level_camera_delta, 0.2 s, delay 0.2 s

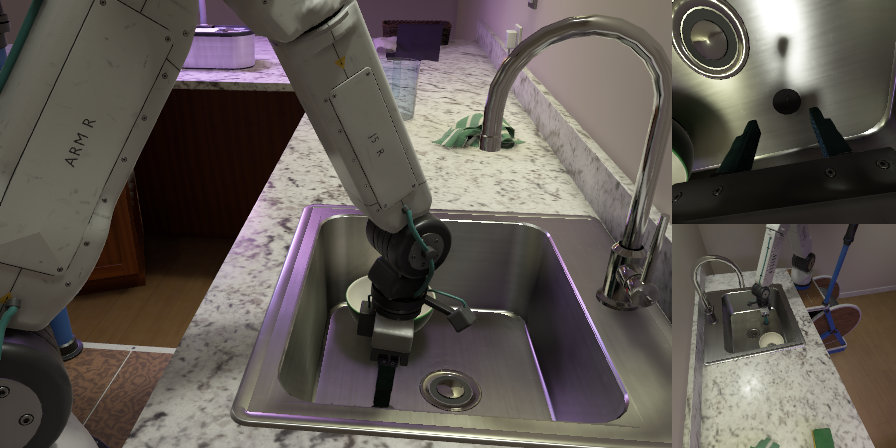R 66 548 639, -9 100 2, -15 0 -99, 59. Camera 610, 0 44 90, 100 0 0

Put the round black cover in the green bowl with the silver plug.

R500503494500502500500
